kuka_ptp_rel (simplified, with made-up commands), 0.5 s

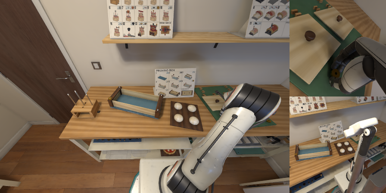R joints 46 38 90 -49 29 55, 537 -548 911, 0 0 -100, 28 -96 0, 22, tips 21 40 176, 34 82 178, 9 84 177, -14 57 92, -30 56 83. Torso joints 544. Base. Head 0 44. Camera 23 155 1615, 72 0 -69, 0 -100 0

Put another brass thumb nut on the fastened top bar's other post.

PTP_REL {A1 -0.06, A2 -1.99, A3 -0.24, A4 2.51, A5 1.98, A6 -3.84}
GRIP(5.8)
SET_thumb({thumb_x 1.0, thumb_y 5.1, thumb_z -1.6})
SET_index({index_x -1.2, index_y -3.0, index_z -0.7})
SET_middle({middle_x 0.0, middle_y -2.9, middle_z -0.7})
SET_ring({ring_x 0.2, ring_y 1.2, ring_z -5.7})
SET_little({little_x 0.2, little_y 2.0, little_z -4.5})
